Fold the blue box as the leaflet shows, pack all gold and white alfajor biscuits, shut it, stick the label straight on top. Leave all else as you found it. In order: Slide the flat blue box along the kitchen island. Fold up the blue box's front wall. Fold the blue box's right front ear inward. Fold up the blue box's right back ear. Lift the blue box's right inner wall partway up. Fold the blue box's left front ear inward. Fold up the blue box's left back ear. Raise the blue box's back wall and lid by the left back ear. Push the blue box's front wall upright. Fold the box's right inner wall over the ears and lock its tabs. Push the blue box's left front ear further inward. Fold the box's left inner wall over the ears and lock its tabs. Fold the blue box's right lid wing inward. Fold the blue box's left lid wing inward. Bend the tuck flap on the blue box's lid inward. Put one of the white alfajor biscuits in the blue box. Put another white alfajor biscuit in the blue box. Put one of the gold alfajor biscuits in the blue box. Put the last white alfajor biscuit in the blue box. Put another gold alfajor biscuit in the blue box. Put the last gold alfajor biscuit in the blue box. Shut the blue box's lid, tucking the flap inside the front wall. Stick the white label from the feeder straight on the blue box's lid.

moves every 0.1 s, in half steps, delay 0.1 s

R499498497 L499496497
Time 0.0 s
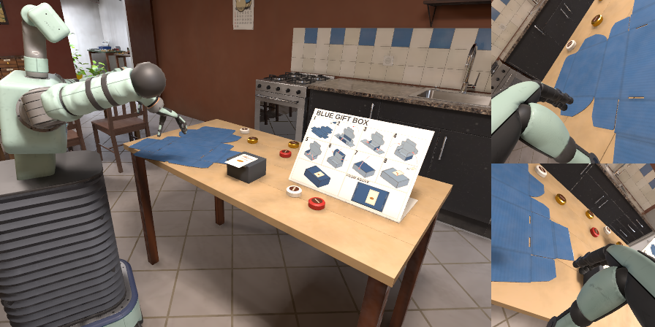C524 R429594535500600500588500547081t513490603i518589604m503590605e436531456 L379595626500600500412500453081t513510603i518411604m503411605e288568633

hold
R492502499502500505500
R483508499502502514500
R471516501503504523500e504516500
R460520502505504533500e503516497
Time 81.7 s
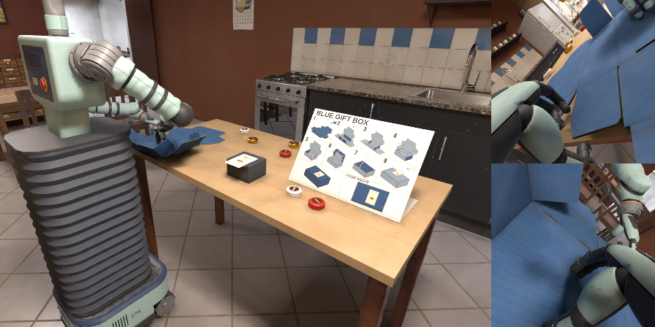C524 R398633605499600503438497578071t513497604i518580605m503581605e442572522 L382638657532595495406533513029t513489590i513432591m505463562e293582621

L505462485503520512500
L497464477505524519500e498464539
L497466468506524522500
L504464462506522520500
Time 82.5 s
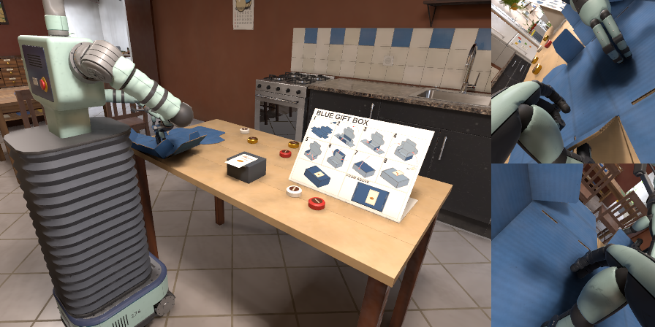C524 R398633605499600503438497578071t513497605i518580605m503581605e442572522 L387624645511599496408512538029t513489590i513432591m505463562e295572632

L566504450
L560528454
L548542460
Rt500502500 L532546472
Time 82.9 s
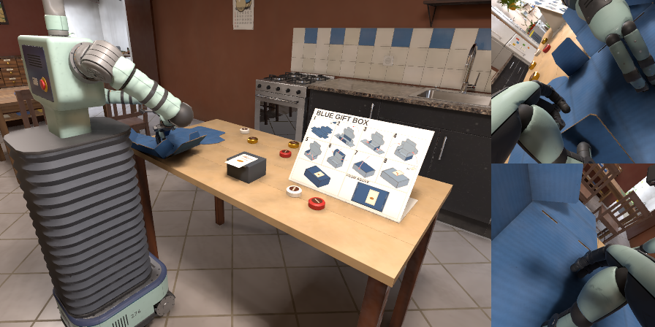C524 R398633605499600503438497578070t513498605i518580605m503581605e442572522 L401626635510599495408512538029t513489590i513432591m505463562e307575630

L518538484501500498500
hold
Rt500502499 L499504497
hold
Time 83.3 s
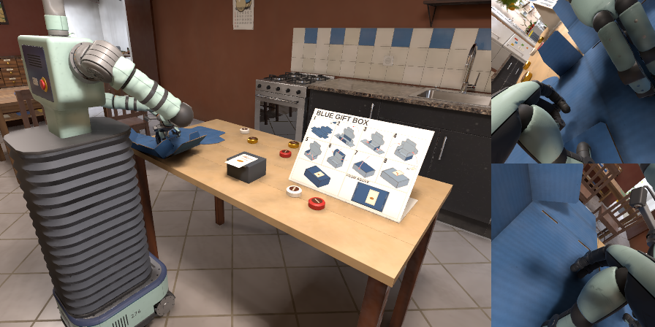C524 R398633605499600503438497578070t512498605i518580605m503581605e442572522 L406633631511599495408512538029t513489590i513432591m505463562e312578626

hold
L487472510t501495500i500505500
Rt501502501 L472442523500502500500
L461446535503510503500i501505500
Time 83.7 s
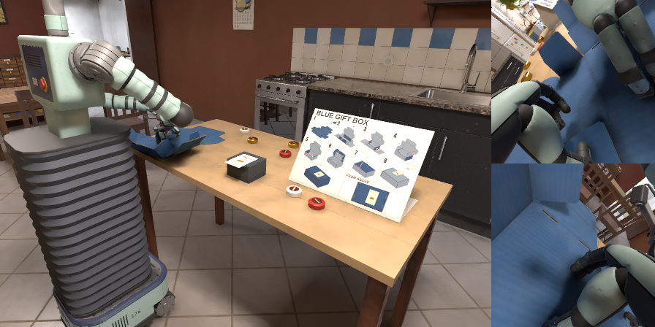C524 R398633605498600503438497578070t513498604i518580605m503581605e442572522 L405631632511599496408512538027t513488590i513433592m505463562e311577627

L452466544508518506500i501505500
L451478553513526510500i501505500
L458486551514528513500t500499500i500505500
L476492531508518508500t500498500i500505500
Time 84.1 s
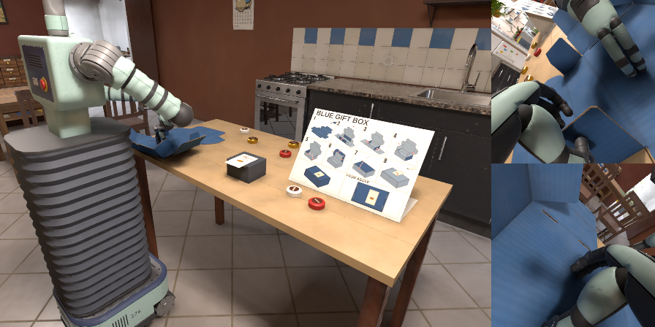C524 R398633605499600503438497578070t513498604i518580605m503581605e442572522 L395623642506600501414505550019t513484590i514440592m505463562e305570634

L492494508t501496500i501505500
Lt501496500i501505500
Lt501496500i501505500
Rt500503501 L498498499t500496500i500505500
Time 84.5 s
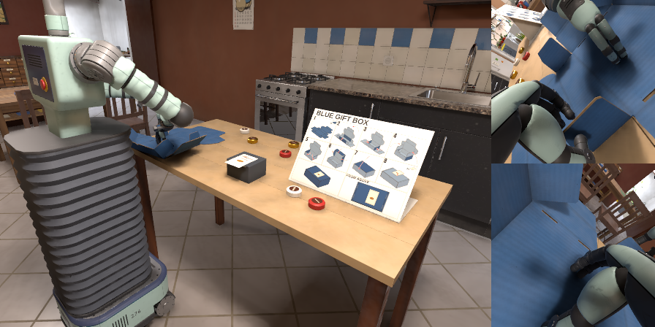C524 R398633605499600503438497578070t513498604i518580605m503581605e442572522 L392622646503600504418501557013t514480590i515445592m505463562e305568636

Li500505500
Lt500496500i500505500
Lt501496500i501505500
Lt501496500i501505500
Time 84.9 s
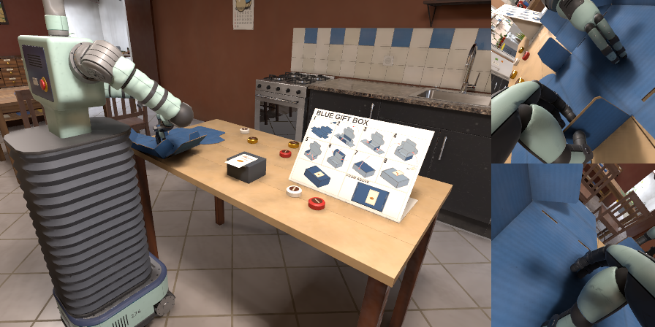C524 R398633605499600503438497578070t513498605i518580605m503581605e442572522 L392622646503600504418500557006t514476590i515451592m505463562e305568636

Lt500496500i500505499
Rt500503500 Li500504499
Lt500500499i500502499
L499496497503500499500t501495497i501505497m500500499
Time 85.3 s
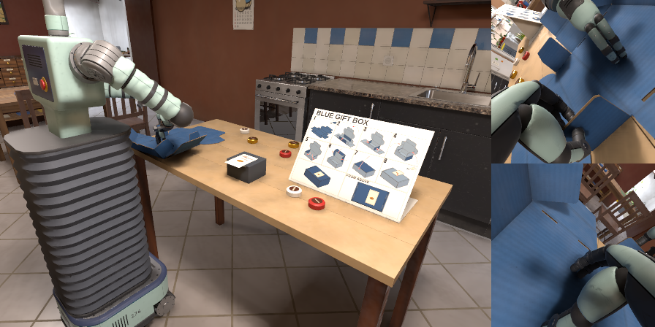C524 R398633605499600503438497578070t513498605i518580605m503581605e442572522 L392622646503600504418500557000t514472591i516456592m505463562e305568636

L497492492505502498500t501489494i502509493m500500497
L491488485509504495500t502486492i503511491
L484482476515506491500i502509493
Rt500503500 L478482466520508489500t502484492i503512492m500500497
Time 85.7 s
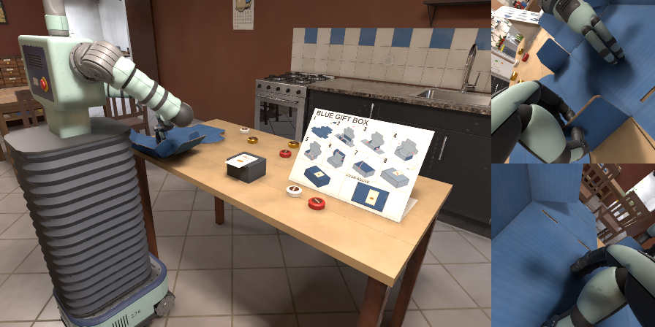C524 R398633605498600502438497578070t513498604i518580605m503581605e442572522 L391621645505600508419500558000t515471590i517459590m505463560e302568636

L472484459522510486500
L469486456522512484500
Rt496504500 L468494453525512483500i503513490m500500498
Rt494505501 L467502451525514483500t502484490m500500498
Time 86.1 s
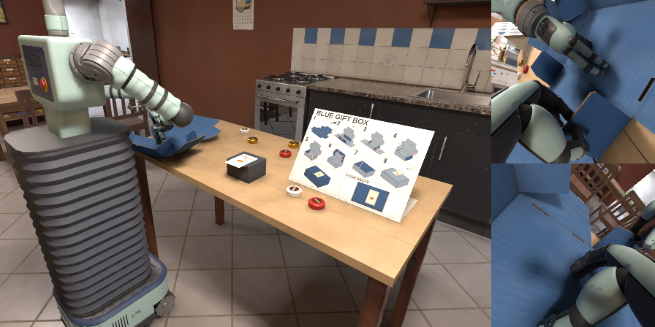C524 R397633605498600502438497578072t517496604i518580605m503581605e442572522 L385619638516596524423497563000t515471591i516459591m505463557e290569633

Rt493505501 L470510454523514482500
Rt493506501 L475516458521512483500m500500498
L478520466519510487500
Rt496507501 L481526470516510488500m500500498
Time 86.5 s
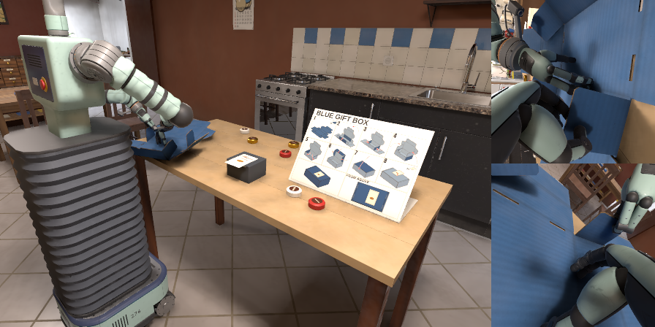C524 R397633605498600503438497578072t513496604i518580605m504581605e442572522 L379620629532586539428495569000t517472591i516459592m505463555e278573626

Rt497507501 L484526476511510490500e475520467
Rt497508501 L488520482508508492500
Rt498509501 L494516489t500484492i504516486m500500499
L494516493i504515487
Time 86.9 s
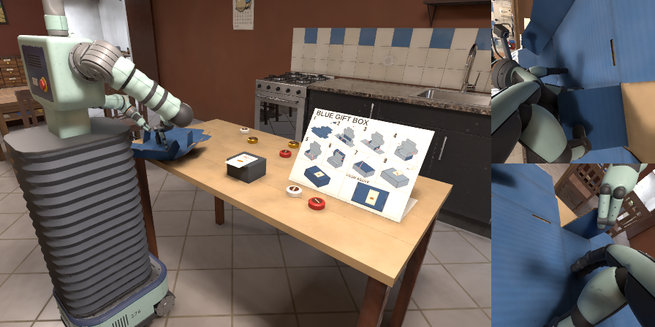C524 R398633605498600503438497578072t511496604i518580605m503581605e442572522 L377623625541579545432494573000t517471589i516457593m505462553e273577620

Rt499509501
hold
Rt499509501 L495514496
R500496500t500509501 L495506498t499486494i503514489
R500492500 L497500501502502501500t499487494i503513489
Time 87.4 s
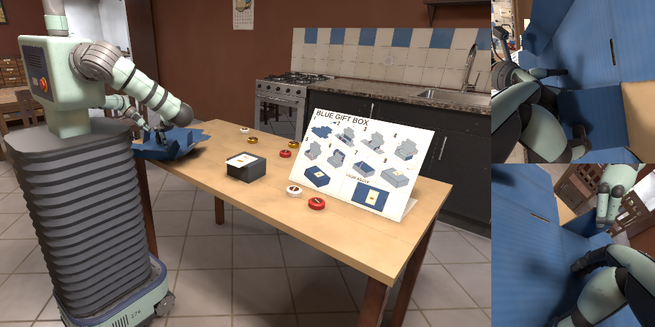C524 R398633605499600502438497578071t511497604i518580605m503581605e442572522 L377623625541579545432494573000t517471589i516457593m505462553e273577620

L506500511503508499500t499487495
R499494497t501501500 L514500522501514498500t498489495i503513490
Rt501495499 L523500532500520500500i503513490
Rt501494499 L532500540500526500500
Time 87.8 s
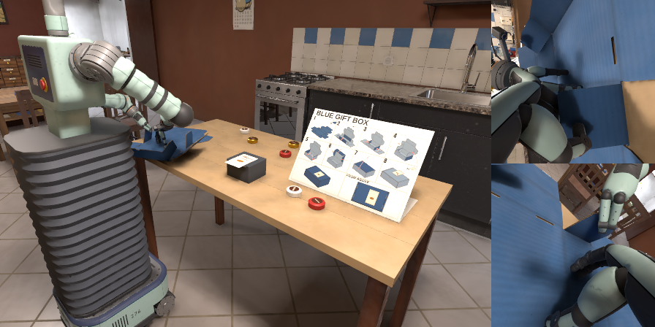C524 R398632605498600503438496578064t512504605i518580605m503581605e443572522 L379622628544579542437493578000t518470589i516456593m505462553e274574624

Rt501495499 L538500543500528500500t498490496
L542498543500528500500
Rt500498500 L546498540500530500500
L546498535500530500500
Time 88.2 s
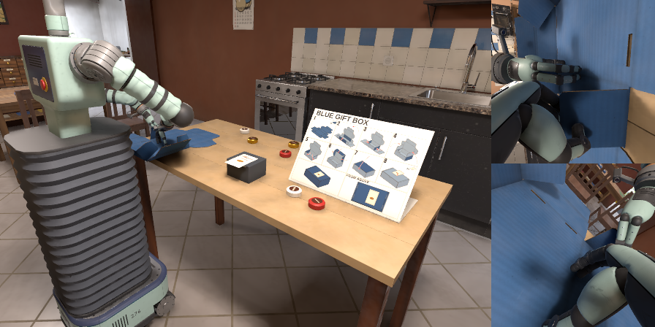C524 R398632605498600503438496578069t513499604i518580605m503581605e443572521 L388623638552579532455493589000t516469589i516457593m505463553e285568633

L544496530500526500500
L536496522500522500500
L522496510502512501500t501490495i503511492
hold
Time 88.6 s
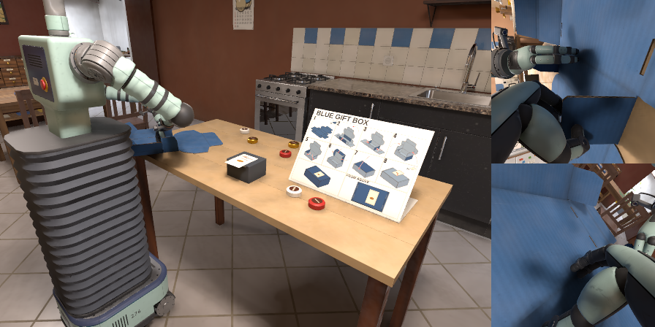C524 R398632605498600503438496578070t512498604i518580605m503581605e443572521 L397623644557579522473494596000t515469590i516458592m505463553e300568636

L499498497
hold
hold
hold
